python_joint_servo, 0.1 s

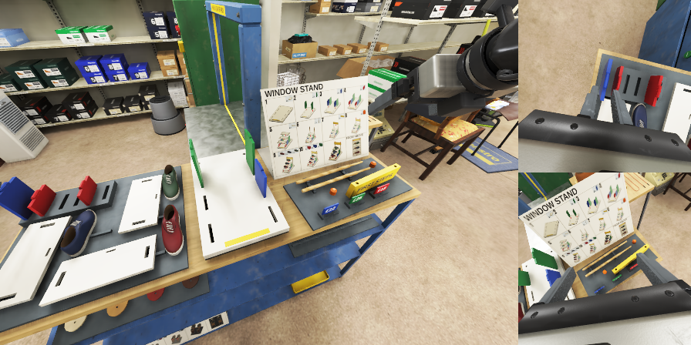R joints 123 72 -101 125 -105 75 56, 467 -279 1181, 68 1 -73, 0 -100 0, 110. L joints 112 88 -114 69 -88 68 1, 412 655 1012, 32 11 -94, 34 -94 1, 24. Torso joints 461. Base. Camera 122 0 1338, 72 0 -69, 1 -100 0
right.servo_j([2.142, 1.252, -1.755, 2.187, -1.828, 1.311, 0.971])
right.gripper.move(0.110)
left.servo_j([1.947, 1.533, -1.989, 1.202, -1.539, 1.194, 0.013])
left.gripper.move(0.024)
torso.move(0.461)
base.move(0.000, 0.000, 0.000)

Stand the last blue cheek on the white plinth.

left.servo_j([1.871, 1.491, -2.025, 1.158, -1.489, 1.096, 0.002])
